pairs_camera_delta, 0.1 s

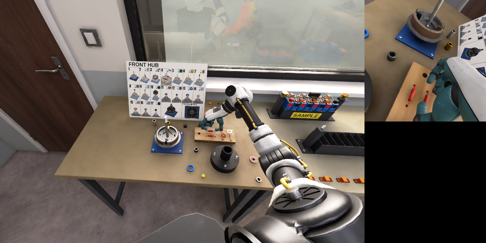R 141 46 790, -3 79 62, -99 -9 8, 22, tips 16 20 106, 17 72 107, 6 44 74, -10 40 66, -22 39 59. Base. Head -27 46. Camera 653, 0 -68 -73

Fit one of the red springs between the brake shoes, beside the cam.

position x=+0 y=+0 z=+0 rotation rx=+0.1 ry=+0.3 rz=-0.1 grip=-3 thumb thumb_x=+0 thumb_y=+2 thumb_z=+0 index index_x=+0 index_y=-2 index_z=+1 middle middle_x=+0 middle_y=+0 middle_z=+1 ring ring_x=+0 ring_y=+1 ring_z=+0 little little_x=+0 little_y=+0 little_z=+0 | base forward=+0 left=+0 turn_left=+0.0
